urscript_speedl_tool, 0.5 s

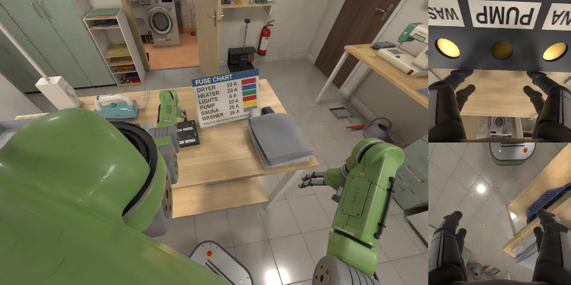R 399 603 222, 0 100 0, -80 0 60, 126, tips 18 -74 147, 18 74 147, -18 74 147, -18 -74 147. L -239 745 745, -9 92 38, -97 0 -23, 94, tips 19 55 146, 18 -55 147, -18 -55 147, -18 55 147. Base. Head 37 53. Camera 761, 0 80 60, 100 0 0

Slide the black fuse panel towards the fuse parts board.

speedl(in_tool([-0.001, 0.001, 0.000, 0.00, 0.00, 0.00]), a=5) # right
rq_move(0) # right
set_thumb([0.000, 0.000, 0.000]) # right
set_index([0.000, 0.000, 0.000]) # right
set_middle([0.000, 0.000, 0.000]) # right
set_ring([0.000, 0.000, 0.000]) # right
speedl(in_tool([0.068, 0.003, -0.029, 0.00, 0.00, 0.00]), a=5) # left
rq_move(65) # left
set_thumb([0.000, 0.000, 0.000]) # left
set_index([0.000, 0.000, 0.000]) # left
set_middle([0.000, 0.000, 0.000]) # left
set_ring([0.000, 0.000, 0.000]) # left
set_base([0.000, 0.000, 0.000])
set_head([0.00, 0.00])
